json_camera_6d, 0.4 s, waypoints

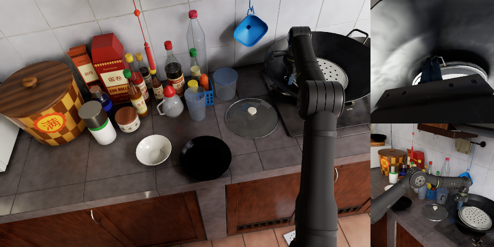R 452 -185 1178, 13 61 78, -7 -78 62, 4. Camera 1821, -13 -61 -78
{"arm": {"position": [0.452, -0.185, 1.178], "rotation": [-0.989, 0.134, 0.062, -0.066, -0.778, 0.625], "gripper": 0.004}}

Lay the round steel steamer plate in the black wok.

{"arm": {"position": [0.453, -0.180, 1.185], "rotation": [-0.998, 0.061, -0.031, -0.067, -0.777, 0.626], "gripper": 0.000}}
